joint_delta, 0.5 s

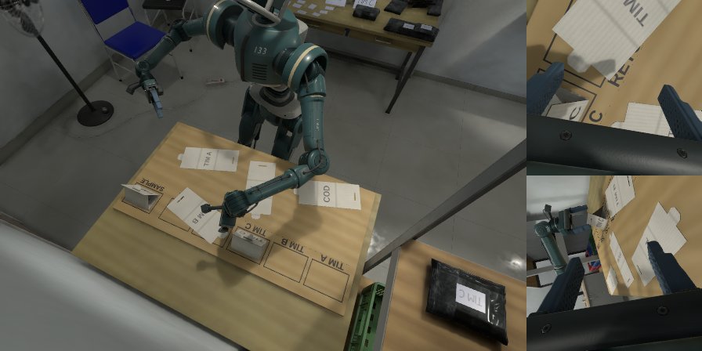R joints 7 66 -17 103 130 -53 3, 437 -246 199, 31 88 -37, 4 -40 -92, 70. L joints 49 43 -40 74 76 -88 -35, 547 291 125, 8 -37 -93, -79 -59 17, 104. Torso joints 454. Base. Camera 723 672 1050, -37 -37 -85, -70 71 0

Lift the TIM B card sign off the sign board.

R471369579385639358445500 L597392354322348498194500 B500500500
